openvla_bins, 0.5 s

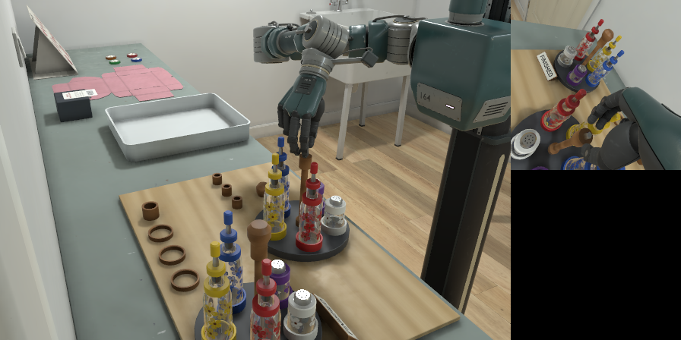R 102 -49 943, 0 88 47, -49 41 -77, 28, tips 15 25 124, 24 68 125, 6 68 125, -10 41 63, -21 39 58. Base. Camera 621, 0 -88 -47

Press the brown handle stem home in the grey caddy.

128 130 129 128 128 128 40 128 133 128 128 121 128 128 122 128 128 127 131 128 128 129 128 128 128
